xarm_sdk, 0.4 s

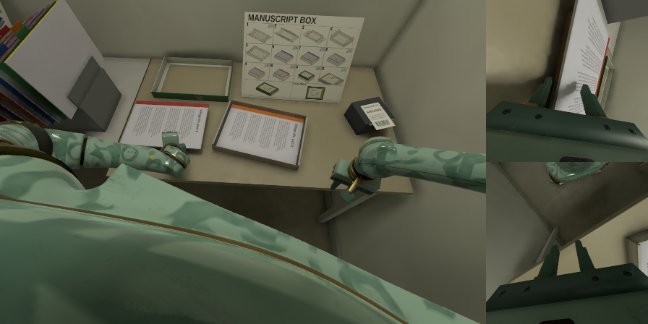R 410 -164 868, 0 -1 -100, 3 100 -1, 32. L 350 430 842, 50 60 -62, 63 24 74, 55. Base. Camera 89 26 1478, 41 18 -89, 41 -91 0
right.set_servo_cartesian([409.6, -164.4, 868.1, -179.5, 0.2, 178.0])
right.set_gripper_position(246)
left.set_servo_cartesian([350.1, 430.3, 842.4, 130.2, -14.9, 127.7])
left.set_gripper_position(429)
base.move(0.0, 0.0, 0.0)

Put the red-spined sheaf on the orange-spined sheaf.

right.set_servo_cartesian([409.6, -164.6, 868.0, -179.5, 0.2, 178.0])
left.set_servo_cartesian([350.8, 430.3, 841.5, 130.3, -14.9, 127.3])
left.set_gripper_position(10)
